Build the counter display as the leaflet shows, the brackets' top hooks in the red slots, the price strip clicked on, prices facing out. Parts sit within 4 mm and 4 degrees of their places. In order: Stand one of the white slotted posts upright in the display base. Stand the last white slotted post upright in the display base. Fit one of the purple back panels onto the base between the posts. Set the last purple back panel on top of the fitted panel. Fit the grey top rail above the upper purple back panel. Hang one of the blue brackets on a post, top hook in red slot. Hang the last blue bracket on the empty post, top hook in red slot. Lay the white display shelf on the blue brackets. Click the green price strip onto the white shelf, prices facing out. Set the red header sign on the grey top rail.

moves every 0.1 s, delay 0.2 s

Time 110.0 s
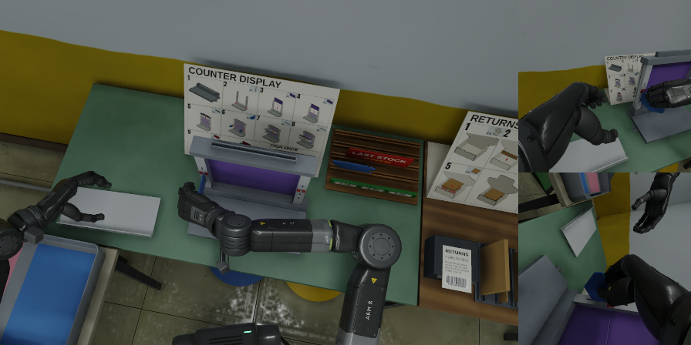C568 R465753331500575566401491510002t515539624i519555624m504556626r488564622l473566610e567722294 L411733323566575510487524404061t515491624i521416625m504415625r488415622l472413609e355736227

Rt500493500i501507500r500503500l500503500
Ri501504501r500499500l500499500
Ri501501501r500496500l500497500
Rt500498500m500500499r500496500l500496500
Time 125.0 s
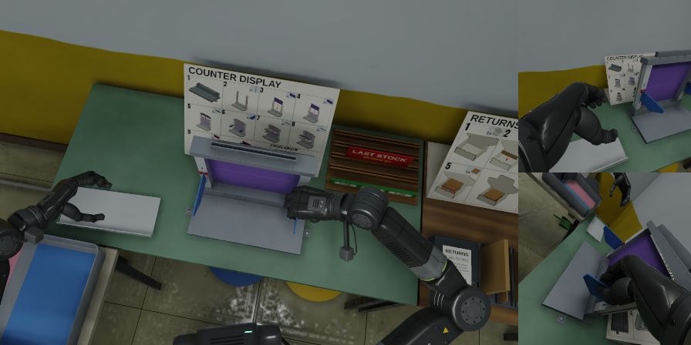C568 R529750319487598513404484523000t515541624i521553625m504554625r488563622l473565609e614734264 L411732323566575510487524404061t515491624i521416625m504415625r488415622l472413609e355736227

R500501499
hold
hold
hold
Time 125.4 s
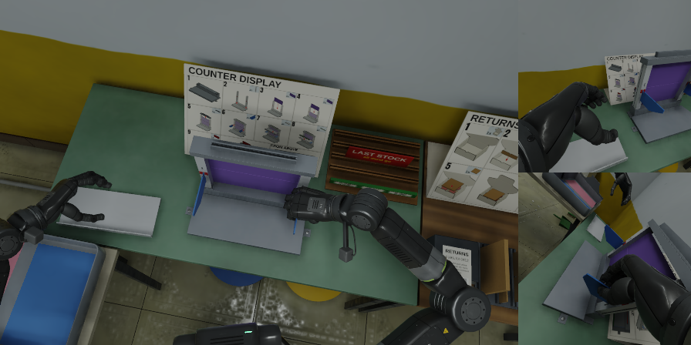C568 R528752319487598513404484523000t516541624i522553625m504554625r488563622l473565609e614735263 L411732323566575510487524404061t515491624i521416625m504415625r488415622l472413609e355736227

Lt500502500i501497500m500499500r500502500
Lt500508501i501490501m500493501r500516496l501507501
Lt500516500i502483500m501486501r501538477l503528495
Lt500517499i502484499m502482500r502539458l507547473
Lt500512498i502490498m502486499r503524457l505535457
Lr501507473l503515461
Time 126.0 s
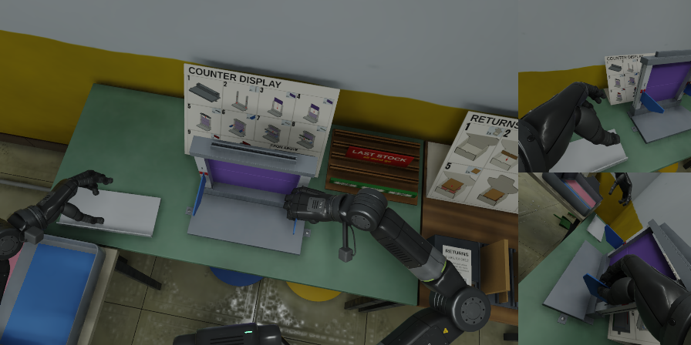C568 R528752319487598513404484523000t516541624i522553625m504554625r488563622l473565609e614735263 L411733323566575510487524404086t515504625i522401626m505405626r488446606l475436607e355736227

Ll500501481
hold
Lr500500498l501500498
Rt500502499i499499499m501500500 Lr500500498l501500498
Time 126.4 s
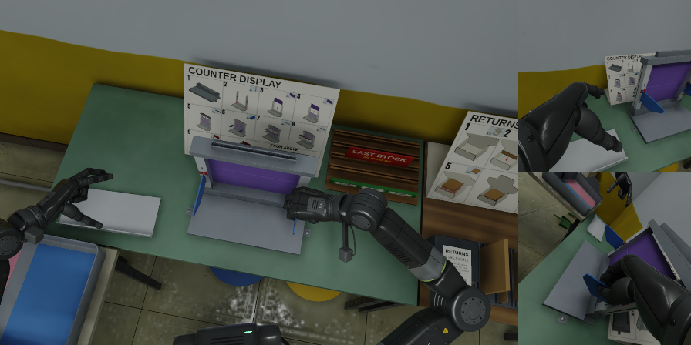C568 R528752319487598513404484523000t516541624i522553625m504554625r488563622l473565609e614735263 L411732323566575510487524404096t515512623i524394624m506394625r490460570l479462563e355736227

Rt500501500i500499500m501500500 Lr500500498
Rt500500499i501500500m500501500r500501500l500501500 Lr500500498l500500498
Rt500499500i500501500r500502500l500502500
R501499499t500499500m499502500r500503500l500503500
Rt500498500i500502500m500502500r500503500l500503500 Ll500499499
Rt500495500i500505500m500506500r500505500l500505500
Rt500493500i500507500m500507500r500505500l500505500
Ri500506500r500502500l500502500
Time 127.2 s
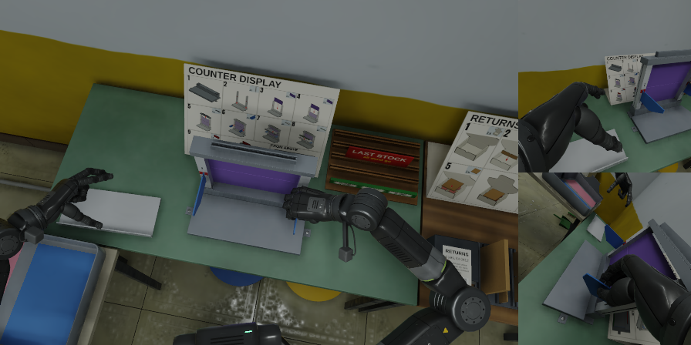C568 R529752319487598513404484523006t515536624i522557625m504559625r488567622l473569609e614735263 L411733323566575510487524404096t515512623i524394624m506394625r490460567l479461560e355736227

Rt500496500i500504500r500498500l500499500
Rr500496500l500497500
Rr500496500l500496500
Rr500497500l500496500
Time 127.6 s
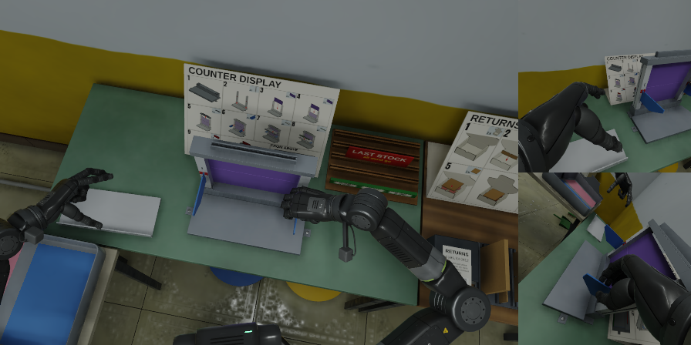C568 R529752319487598513404484523018t515531624i522563625m504564625r488568622l473571609e614735263 L411732323566575510487524404096t515512623i524394624m506394625r490460567l479461560e355736227

hold
hold
R501489499 L497503498499500503500t500489501i500506501m500505500
R501479498 L493508497498500506500t500484501i500511501m500511500
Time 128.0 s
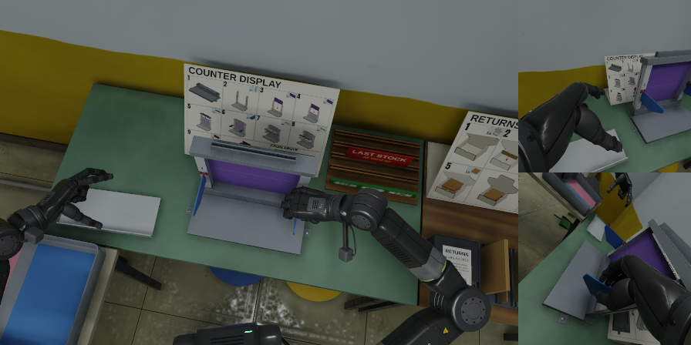C568 R529752319487598513404484523019t515530624i522563625m504564625r488565622l473566609e614735263 L411732323566575510487524404096t515512623i524394624m506394625r490460567l479461560e355736227

R499472493e497485501 L488516496497500510500t500485501i500512501m500512500
R499471487500501500500e499485498 L486523496496499513500t500487500i500511500m500512500
R502471485499505503500 L485531496495499516500t500486500i500511500m500512500
R508474486497510506500 L485536496495499517500t500486500i500510500m500512500
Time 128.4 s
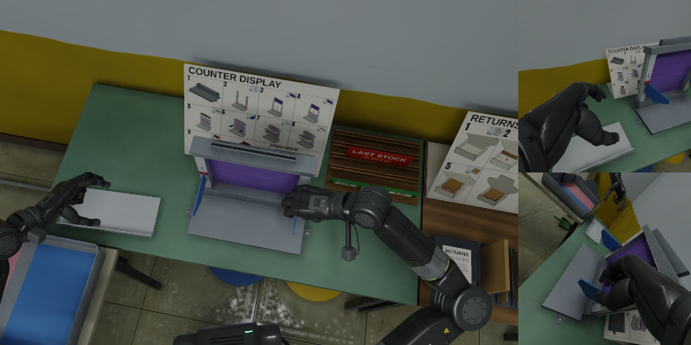C568 R528742317487598514404484523019t515530624i522563625m504564625r488564622l473566609e614730263 L406739322555583507485518403071t515494624i524409626m506408625r490460567l479461560e355736227

R514476488496514508500 L485539496494499518500t500488500i500511500m500512500
R518478490496516509500 L486540496494498519500t500491500i500511500m500512500
R521478490496517510500 L487540496494499519500t500492500i500512500m500512500
R522480490495517510500 L489539496495499517500t500492500i500513500m500512500
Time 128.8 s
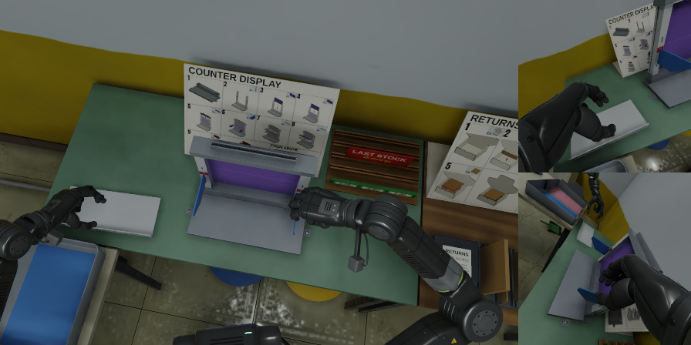C568 R533732312480597512412476541019t515530624i522563625m504564625r488564622l473566609e618729256 L399756321533594501484506402040t515478624i524423626m506424626r490460567l479461560e355737226

R523481489495517510500 L492535497495499516500t501491498i499507499m500506499r500499498l500500499
R523482489495517510500 L494531498496499514500t500501500i500503500m500502500r500500499l500501500
R523482489495517510500 L497523499497499510500t500499500i500503500m500502500
R523483489495517510500 L499516499498500507500t501482494i499511497m500510496r500500499l501500499
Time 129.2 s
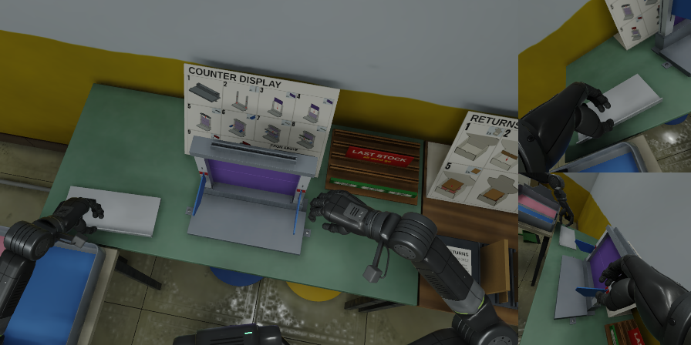C568 R541724308468594512429468563019t515530624i522563625m504564625r488564622l473566609e623730246 L394772320511599494485496401021t516470624i523434625m506434625r490460565l478461559e355738227

R523483488496517510500 L500507499499500504500t500500501i500501500m500502500r500500501l501500500
R524484488496518510500 L500502499t500494498i500503499m500504499r500499500l500499500
R524484488495517510500 Lt499509503i501495501m500496502r500500501l500500501
R524485488495517510500
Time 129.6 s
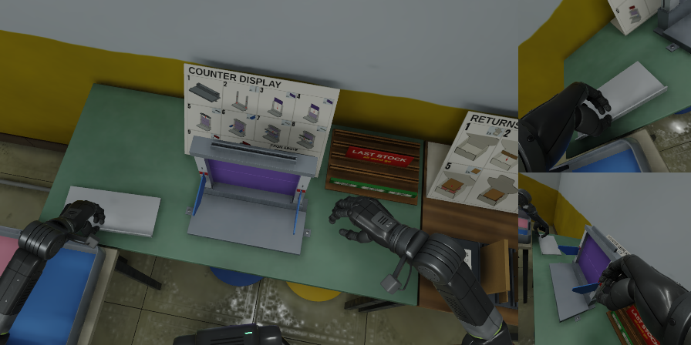C568 R550718303458590515452464580019t515530624i522563625m504564625r488564622l473566609e627732235 L393776319504600492486493401011t516465623i523439625m506439624r490460566l479461559e355738228

R524485487495517510500
R524486487495517509500
R525487487495517509500
R525488487496517510500
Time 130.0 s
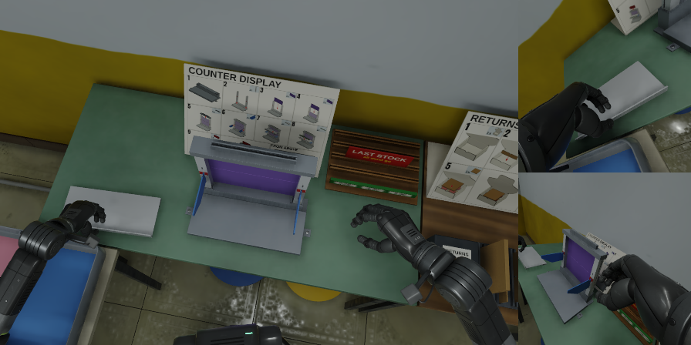C568 R560712299450584520478465591019t515530624i522563625m504564625r488564622l473566609e629735226 L393776319504600492486493401019t515470625i524436625m506436625r490460566l479461560e355738228

R525490487496517510500
R525493486495517509500
R521499488496515508500
R516506491497513507500
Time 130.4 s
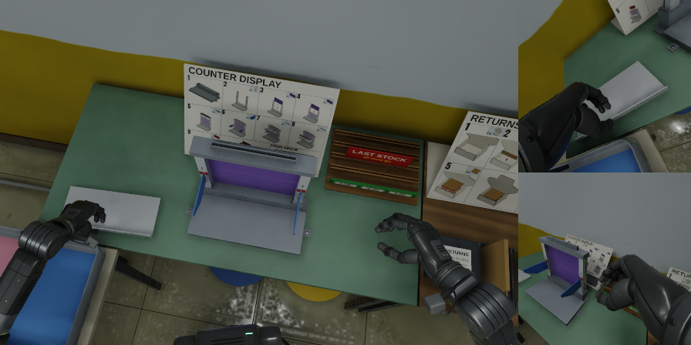C568 R570708294444578528506470595019t515530624i522563625m504564625r488564622l473566609e630737218 L393776319504600492486493401019t515470625i524436625m506436625r490460566l479461560e355738229

R510508494497510505500e501509488
R507506496498507504500e500507494 Le500496500
R503503497
hold
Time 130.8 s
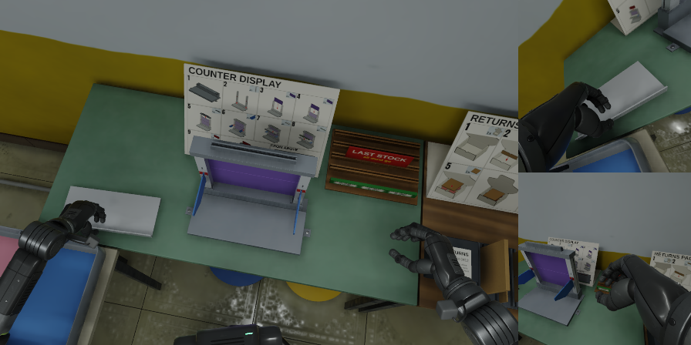C568 R575710292443575534523475594019t515530624i522563625m504564625r488564622l473566609e630741212 L393777319504600492486492401019t515470625i524436625m506436625r490460566l479461560e355738229

hold
R500499500
L500500499
L501506499
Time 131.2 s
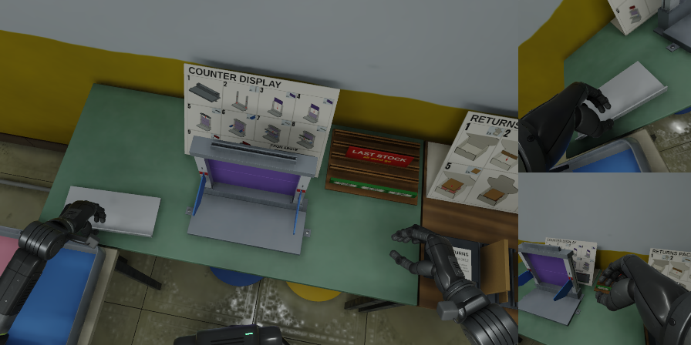C568 R575710291442574534524475594019t515530624i522563625m504564625r488564622l473566609e630742212 L393776319504600492486493401019t515470625i524436625m506436625r490460566l479461560e355737228

L501513499
L501519499
L500521499
L500519499
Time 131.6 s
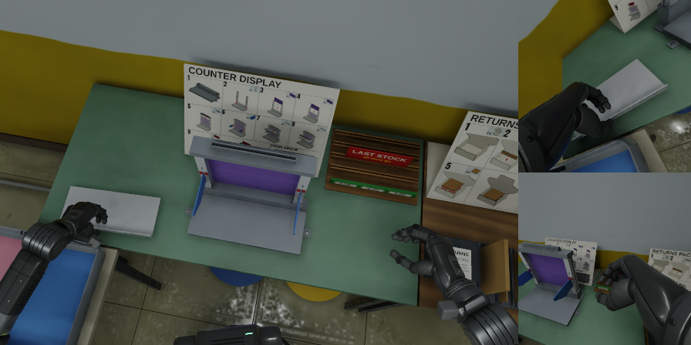C568 R575710291443574534523475594019t515530624i522563625m504564625r488564622l473566609e630742212 L393781319504600492486493401019t515470625i524436625m506436625r490460566l479461560e355738228

L500514499
L500506499
hold
L500501498
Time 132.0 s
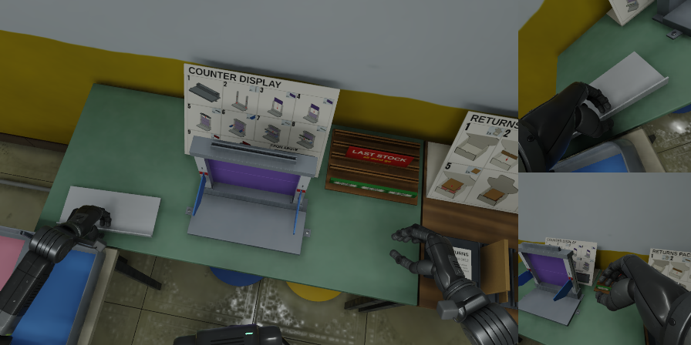C568 R575710291443574534523475594019t515530624i522563625m504564625r488564622l473566609e630741212 L393787319504600492486493401019t515470625i524436625m506437625r490460566l479461560e355739228

hold
Lt500496500i500502501m500501501
Lt500494500i500504501m500504501
Lt500494500i500505500
Lt500494500i500507500m500505500
Lt500495500i500507500m500505500
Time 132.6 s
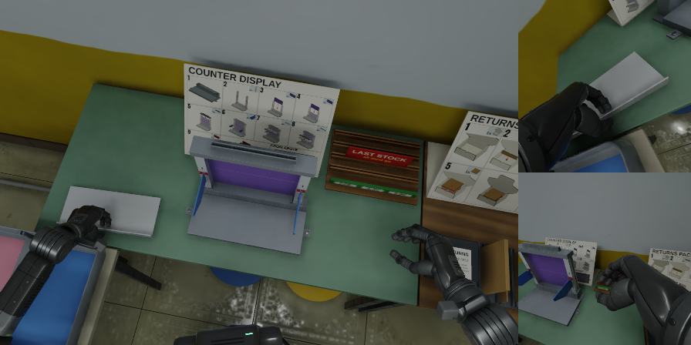C568 R576710291443574534523475594019t515530624i522563625m504564625r488564622l473566609e630742212 L394787319504600493486493401012t515466625i524438626m506439625r490460566l479461560e355739228

Lt500495500i500507500m500505500
L499500499t500495500i500506499m500505500
L500494499t500497499i499504499m500501500
L500486498500500500500t502479491i497511495m499508495r500499498l500500499
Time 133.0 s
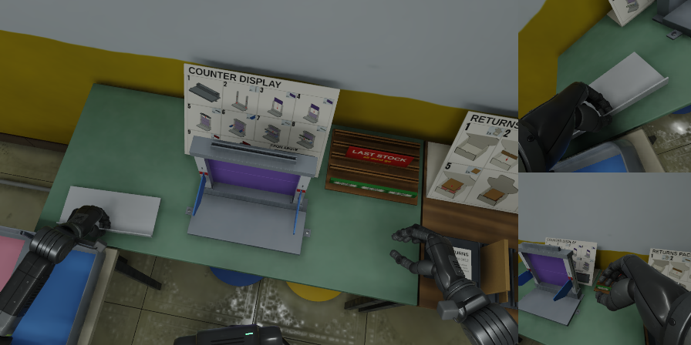C568 R576710291443574534523475594019t515530624i522563625m504564625r488564622l473566609e630742212 L394787320504600493486493401001t515460625i525445627m506445626r490460566l479461560e355739228

L500481498503500500500t505463479i494519491m499516490r500500497l501500497
L500482498505500500500t508454469i493525486m498521486r500500497
L500484498509499499500r500500497l501499497
L500484497513499498500t507456470m500521486r500500497
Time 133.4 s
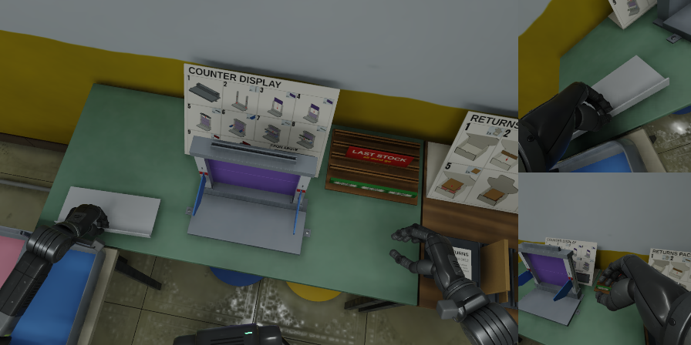C568 R575710292443574534523475594019t515530624i522563625m504564625r488564622l473566609e630742212 L393783319504600493486494401000t515458624i526447626m505446625r490460564l479461558e355739227

L499485496515499497500t507457471i492526486m498522486r500500497l500500498
L499485496516500498500m498523485r500500497l500500498
L500485496516500498500
L501485496515499498500t507459473i492527485m498524484r500499497l500499498
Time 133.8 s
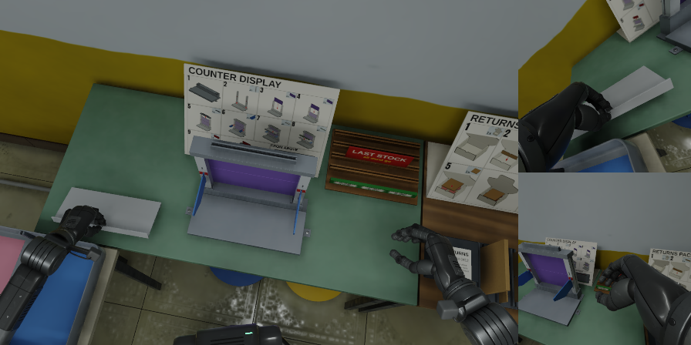C568 R575710292443574534523475594019t515530624i522563625m504564625r488564622l473566609e630742212 L393777319507599512487513402000t515456623i525445626m506444626r490460560l479461555e354741217

L501488497512499498500
L500491498509500498500
Li492527485r500499499l500499498e500505494
hold
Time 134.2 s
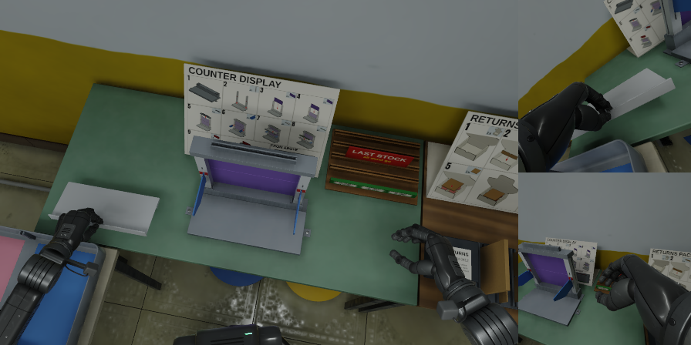C568 R575710291443574534523475594019t515530624i522563625m504564625r488564622l473566609e630742212 L394772319509595530488531406000t515456623i525446626m506444626r490459557l479460553e354743209

L501498499501500500500
Lr499499499
hold
L500497499
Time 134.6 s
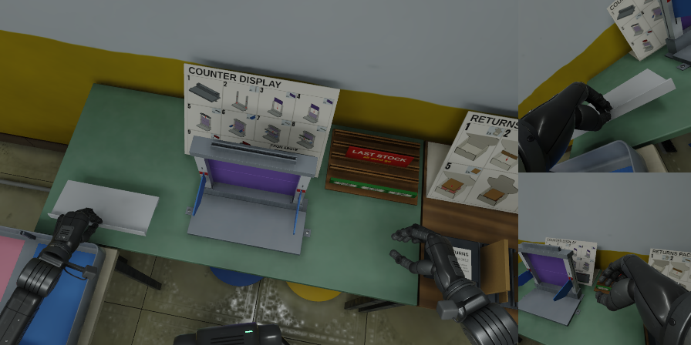C568 R575710292443574534523475594019t515530624i522563625m504564625r488564622l473566609e630742213 L393772319510594532489533406000t515456623i525445626m506444626r490458557l478459551e354744209

L501489500
L503478499502500500500
L508467498t507460473m498525483r500499500
L514461496502500500500
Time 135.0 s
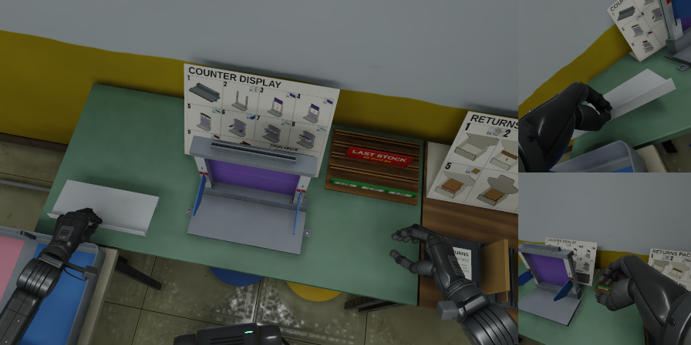C568 R575710291443574534523475594019t515530624i522563625m504564625r488564622l473566609e630742213 L394769319510594533489534407000t515456623i525445626m506444626r490458556l478459551e354743209

L523456494502500500500
L531454493503500500500
L538455492
L541460491502500499500e502483529
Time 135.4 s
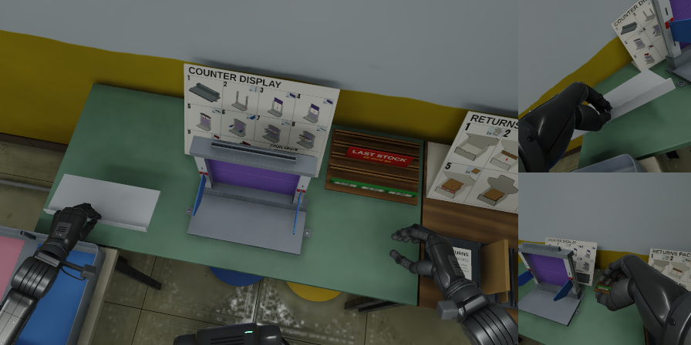C568 R575710291443574534523475594019t515530624i522563625m504564625r488564622l473566609e630742213 L399756318510593535489536407000t515456623i525445626m506444626r490457556l478459551e354742213

L544464491503500499500e505479530
L547466490e507475533
L548470490503500500500e510471535
L549473491
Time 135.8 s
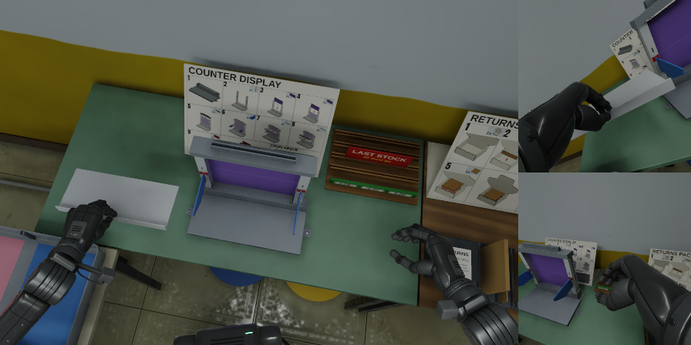C568 R575710292443574534523475594019t515530624i522563625m504564625r488564622l473566609e630741212 L416739314510592538489539408000t515456623i525445626m506444626r490457556l478459551e355735224

L552476490503500500500
L553479490
L554482490503500499500t507461474i492528484m498526482e529461538
L554484491503500499500e534459535
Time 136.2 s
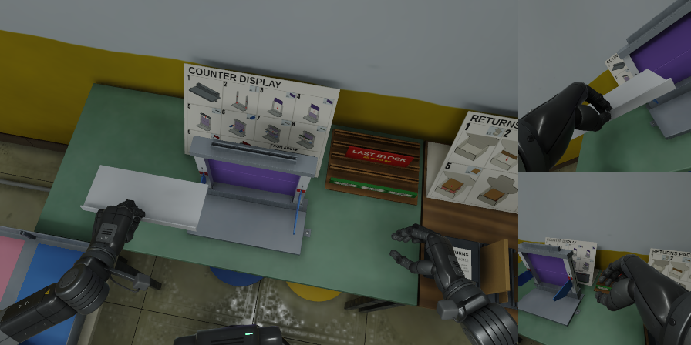C568 R575711292443574534524475594019t515530624i522563625m504564625r488564622l473566609e630741212 L436728311510591540489541409000t515456623i525445626m506444626r490457556l478459551e360723240

L556488491503500500500
L557492492503500500500
L556499493503500499500
L554505495503500499500e551473530
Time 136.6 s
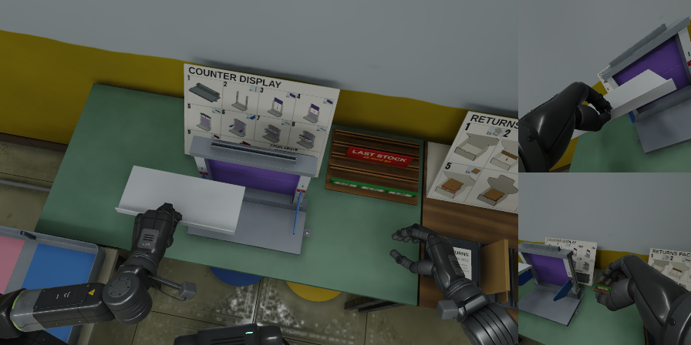C568 R576710292443574534523475594019t515530624i522563625m504564625r488564622l473566609e630742212 L459722307510590543490544411000t515456623i525446626m506444626r490457556l478459551e374706256

L551515497e552479528
L545523500503500499500e549488526
L534530503e540499524
L522531504e529505520
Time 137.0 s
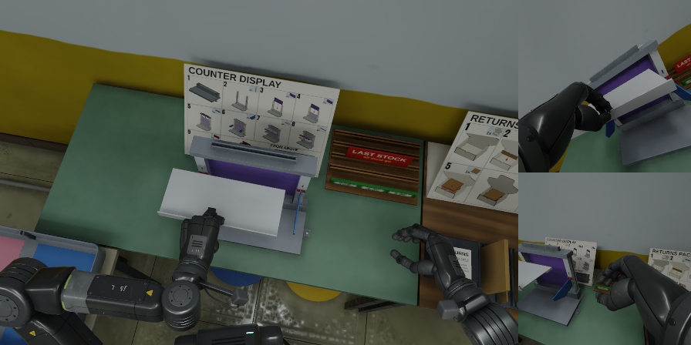C568 R576711292443574534524475594019t515530624i522563625m504564625r488564622l473566609e630742212 L484726306510588545490546412000t515456623i525446626m506444626r490457556l478459551e400694272

L510527504502500500500
L504518503
L501510501
hold
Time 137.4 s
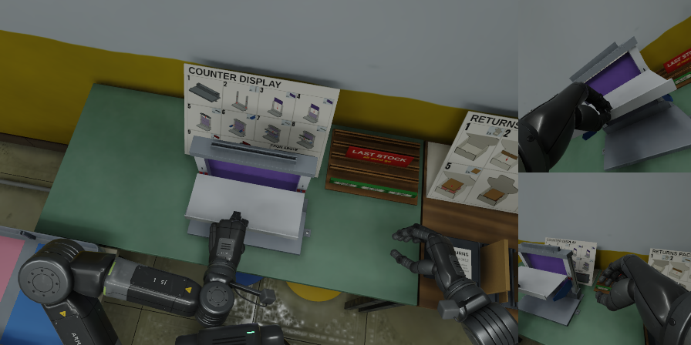C568 R576710292442574534523475594019t515530624i522563625m504564625r488564622l473566609e630741212 L493739308510587548490548413000t515456623i525446626m506444626r490457556l478459551e409697278

hold
hold
Lt507461475m498526481
hold
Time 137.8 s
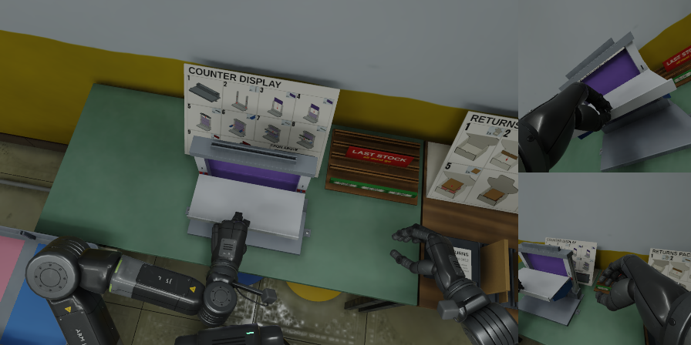C568 R576711292442574534523475594019t515530624i522563625m504564625r488564622l473566609e630741212 L494741308510587548490549413000t515456623i525446626m506444626r490457556l478459551e409697279

L498498499
hold
L498498499
hold
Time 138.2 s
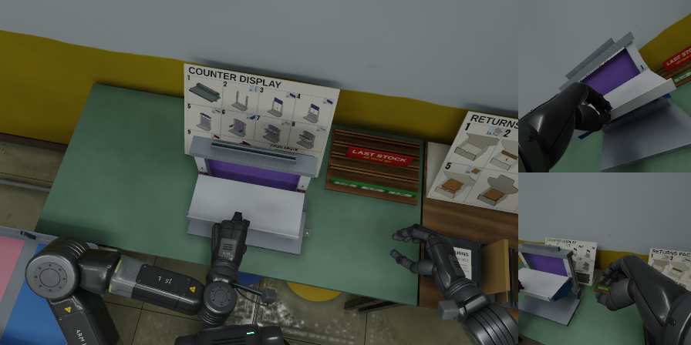C568 R576711292442574534524475594019t515530624i522563625m504564625r488564622l473566609e630741212 L494741308510587548490549413000t515456623i525446626m506444626r490457556l478459551e409697279

hold
L499503500502500499500
L499508502
L500509504
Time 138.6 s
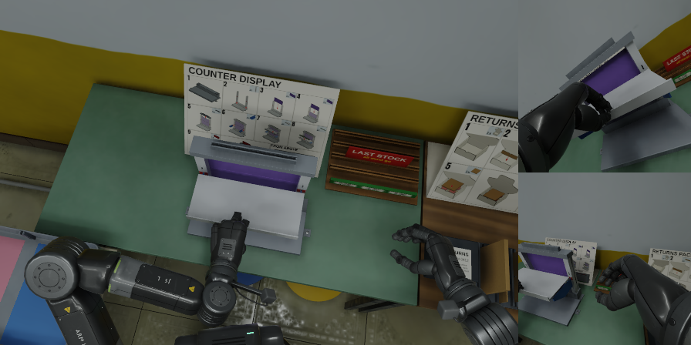C568 R576711291442574534524475594019t515530624i522563625m504564625r488564622l473566609e630741212 L493741309511587548490549413000t515456623i525446626m506444626r490457556l478459551e409698279

L500506504501500499500
L500505501502500499500
L499504499503500499500t507462476i492528484m498527480
L499502498
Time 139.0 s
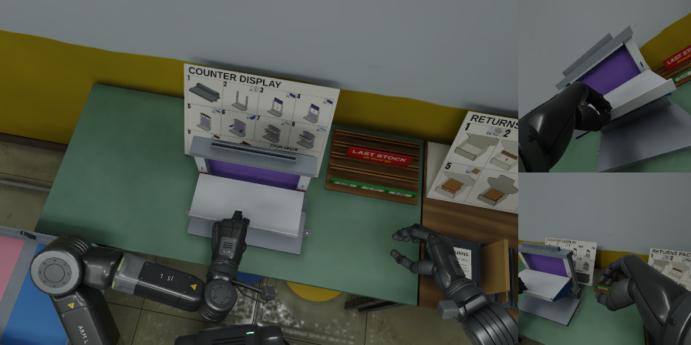C568 R576711292442574534524475594019t515530624i522563625m504564625r488564622l473566609e630741212 L494745310512586549491550414000t515456623i525446626m506444626r490457556l478459551e409701281

hold
L499498499
hold
Ri499501501
Rt500495501i500507502m500502500r500499499
Rt499483503i501520503m501513502r501489493l501495498
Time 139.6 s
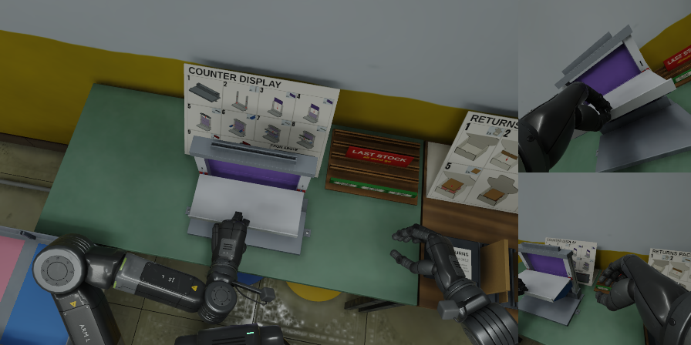C568 R576711292442574534523475594019t515530624i521564625m504564625r488564622l473566609e630741212 L494746310512586550491551415000t515456623i524446626m506444626r490457556l478459551e410701281

Rt500469501i502531501m501528502r502479475l505480487
Rt500466498i502530498m502535500r502477457l507473469
Rt501475497i501521496m502528498r502488458l504482460
Ri501510497r501498476l501494469
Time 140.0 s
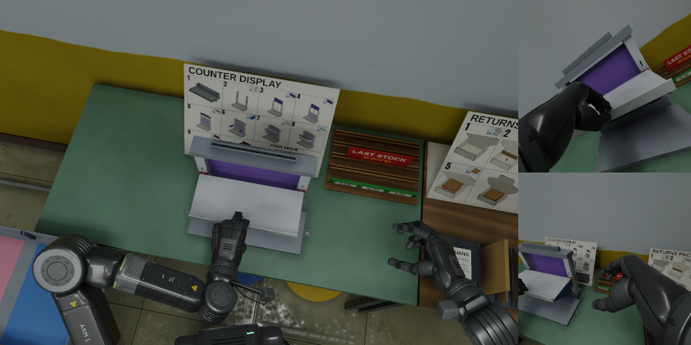C568 R576711292442574534524475594079t515500626i523596627m505592628r490541594l478544593e630741212 L494746310512586550491551415000t515456623i524446626m506444626r490457556l478459551e409701281

Rt500496499r500502490
Rr500501496l501500496
Rr499501497l500501496 L499499499500500500500t505470484i494522489m498521486
Rl500500498 Lt502489496i498508497m499508496
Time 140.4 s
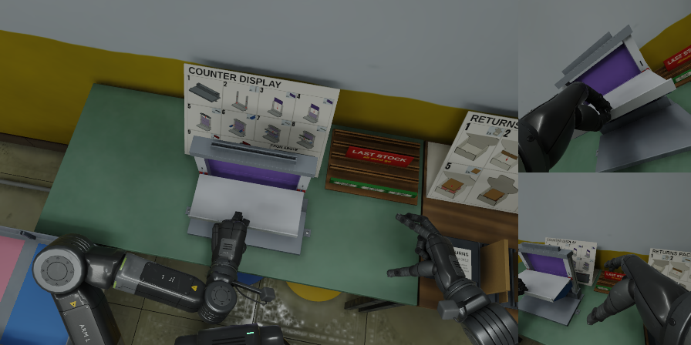C568 R576711292442574534524475594096t515488623i524606624m506606626r491540568l479538563e630741212 L494746310512586550491551415000t515456623i524446626m506444626r490457556l478459551e409701281

Rr500500499l500500498 L499498499t500501500i500499500m500499500
Lt500501500i500499500m500499500
Lt500501499i499499499m500499499
Lt500501499i499498499m500499499
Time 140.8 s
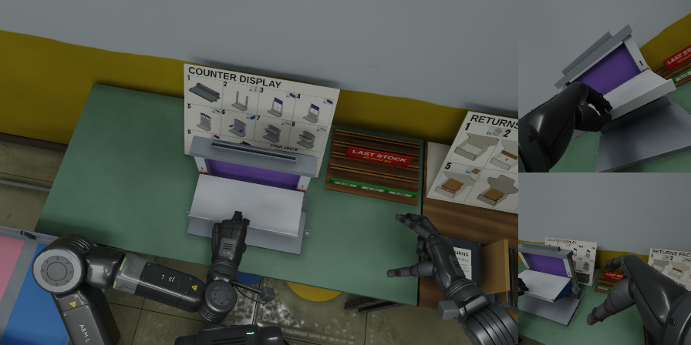C568 R576711291442574534523475594096t515488623i524606624m506606626r490540566l479539560e630741212 L494746310512586550491551415001t515459624i525443627m506442626r490457556l478459551e409701281

Lt500505499i500495499m500495499r500501501l500501501
Lt500511500i500492500m500491500r500500503l501502503
Lt500511501i500494500m500494500r500502506l501502505
Lt500506501m500499500r500501503
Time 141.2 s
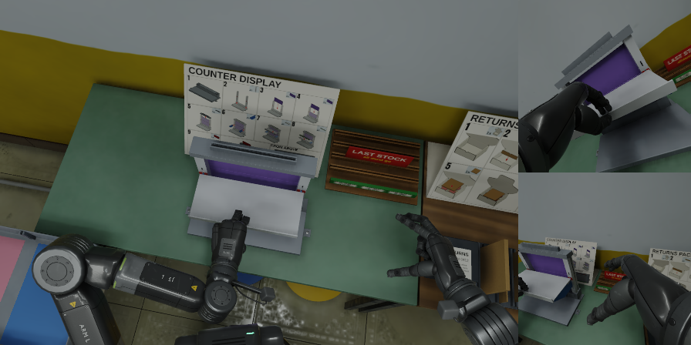C568 R576711292442574534524475594096t515488623i524606624m506606626r490540566l479539560e630741212 L494746310512586550491551415012t515465623i524438625m506437625r490458558l478460552e409701281

Lt500501501r500503504
Li500501500r500502503l500500502
Lr500501503
Lr500500502l500500502
